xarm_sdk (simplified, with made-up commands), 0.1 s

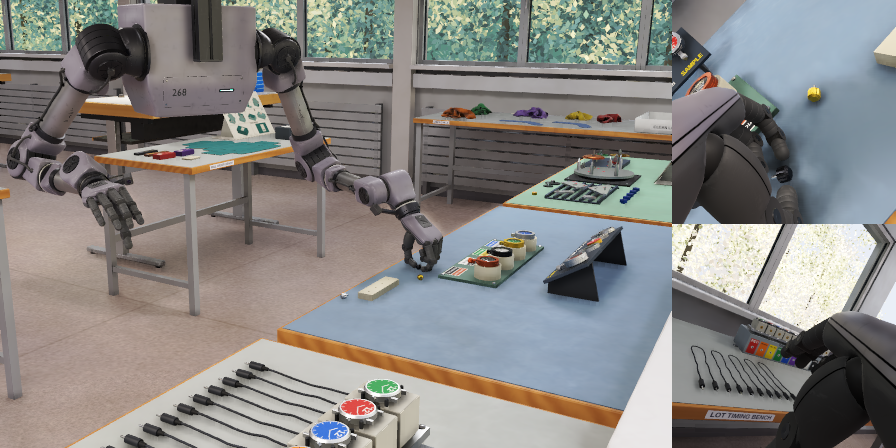R 363 -300 190, 61 13 -78, 79 -16 59, 96, tips 15 -12 123, 26 105 124, 5 106 125, -16 106 122, -40 102 103. L 408 408 -2, 0 0 -100, -99 -12 0, 12, tips 15 -27 108, 23 -65 110, 5 -43 74, -11 -40 66, -27 -37 59. Base. Camera 1738 -786 563, -79 56 -24, 58 82 1
right.set_servo_cartesian([363.4, -300.1, 189.5, 143.0, -11.5, 87.3])
right.set_gripper_position(850)
right.move_thumb(15.0, -12.1, 123.1)
right.move_index(25.9, 105.4, 124.4)
right.move_middle(5.0, 106.3, 125.3)
right.move_ring(-16.1, 106.2, 121.7)
right.move_little(-39.7, 102.0, 103.2)
left.set_servo_cartesian([407.6, 408.5, -2.0, -179.8, -0.2, -83.0])
left.set_gripper_position(105)
left.move_thumb(15.0, -27.3, 108.2)
left.move_index(22.5, -64.8, 109.9)
left.move_middle(5.0, -43.5, 73.9)
left.move_ring(-11.3, -40.2, 65.8)
left.move_little(-27.0, -37.5, 59.3)
base.move(0.0, 0.0, 0.0)

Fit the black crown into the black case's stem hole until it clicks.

right.set_servo_cartesian([363.3, -300.1, 189.6, 143.0, -11.5, 87.3])
right.move_thumb(15.0, -12.0, 123.1)
left.set_servo_cartesian([407.4, 408.5, -2.0, -179.9, -0.1, -83.0])
left.set_gripper_position(58)
left.move_thumb(16.0, -31.3, 108.2)
left.move_index(22.5, -60.4, 109.9)
left.move_middle(5.0, -43.5, 74.0)
left.move_ring(-11.4, -40.2, 65.9)
left.move_little(-27.1, -37.5, 59.4)
base.move(-0.1, 0.0, 0.0)
